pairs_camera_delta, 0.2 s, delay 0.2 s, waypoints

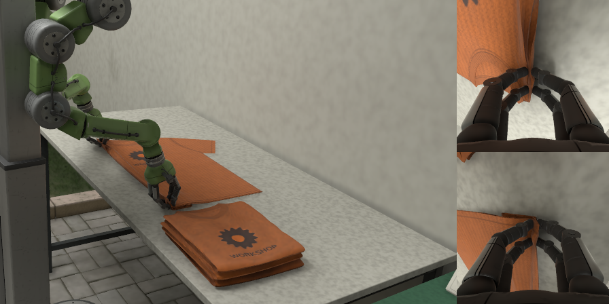R -191 157 1742, 20 84 50, -81 43 -40, 1, tips 18 -4 147, 18 13 147, -18 10 147, -18 -7 147. L -524 -40 2211, 21 84 50, -81 43 -39, 2, tips 19 4 146, 18 -15 147, -18 -12 147, -18 5 146. Base. Camera 775, 8 -94 -34

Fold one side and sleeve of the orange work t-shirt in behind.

R: position x=-4 y=-1 z=-5 rotation rx=-3.4 ry=-1.9 rz=+4.4 grip=+58 thumb thumb_x=+0 thumb_y=-35 thumb_z=-2 index index_x=+0 index_y=+29 index_z=-1 middle middle_x=+0 middle_y=+32 middle_z=-2 ring ring_x=+0 ring_y=-36 ring_z=-2 | L: position x=-4 y=-1 z=-3 rotation rx=-3.4 ry=-2.0 rz=+4.8 grip=+58 thumb thumb_x=+0 thumb_y=+37 thumb_z=-1 index index_x=+0 index_y=-27 index_z=-1 middle middle_x=+0 middle_y=-29 middle_z=-2 ring ring_x=+0 ring_y=+37 ring_z=-1
